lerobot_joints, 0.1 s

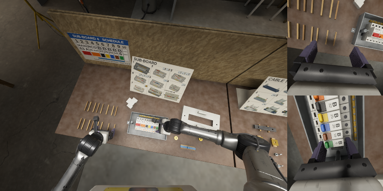R joints 27 41 -84 105 37 -45 -10, 296 -109 64, 7 41 -91, 99 -17 0, 56. L joints -29 27 -16 134 5 -74 23, 264 234 174, 42 -6 -90, -13 -99 0, 94. Torso joints 648. Base. Head 0 69. Camera 216 0 891, 36 0 -93, 0 -100 0
{"right_j1.pos": 26.9, "right_j2.pos": 41.3, "right_j3.pos": -84.4, "right_j4.pos": 105.2, "right_j5.pos": 37.5, "right_j6.pos": -45.3, "right_j7.pos": -10.3, "right_grip.pos": 59, "left_j1.pos": -29.0, "left_j2.pos": 27.3, "left_j3.pos": -15.6, "left_j4.pos": 134.4, "left_j5.pos": 5.4, "left_j6.pos": -74.1, "left_j7.pos": 22.9, "left_grip.pos": 100, "t1.pos": 648.1, "forward.pos": 0.0, "left.pos": 0.0, "turn_left.pos": 0.0, "pan.pos": 0.0, "tilt.pos": 68.9}

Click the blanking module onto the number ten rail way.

{"right_j1.pos": 28.2, "right_j2.pos": 43.2, "right_j3.pos": -83.2, "right_j4.pos": 111.3, "right_j5.pos": 37.8, "right_j6.pos": -49.6, "right_j7.pos": -8.1, "right_grip.pos": 100, "left_j1.pos": -29.0, "left_j2.pos": 27.3, "left_j3.pos": -15.6, "left_j4.pos": 134.4, "left_j5.pos": 5.4, "left_j6.pos": -74.1, "left_j7.pos": 22.9, "left_grip.pos": 100, "t1.pos": 648.2, "forward.pos": 0.0, "left.pos": 0.0, "turn_left.pos": 0.0, "pan.pos": 0.0, "tilt.pos": 68.8}
